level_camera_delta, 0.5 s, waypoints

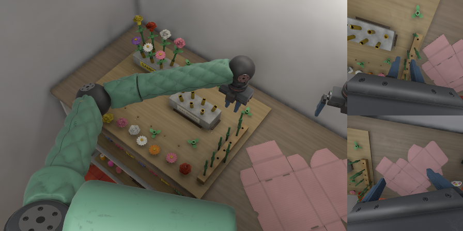R 544 922 622, 0 100 0, 95 0 -31, 110. L 219 1010 729, 0 100 0, 80 0 -59, 27. Base. Camera 2017, 0 83 56, 100 0 0

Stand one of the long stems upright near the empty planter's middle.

R499500500500500500500 L539516472500505500500 B500500500
